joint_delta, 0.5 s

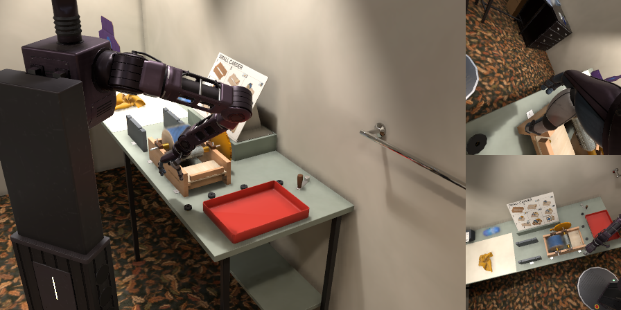R joints 61 52 -118 109 31 -15 6, 345 -113 113, 18 -2 -98, 13 99 0, 65, tips 12 0 105, 20 78 106, 5 78 105, -8 34 55, -18 33 50. Torso joints 865. Base. Camera -933 -845 963, 82 32 -47, 37 -93 1

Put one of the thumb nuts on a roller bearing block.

R527488323347501727416501t500500500i500500500m500500500r500500500l501500500 B500500500
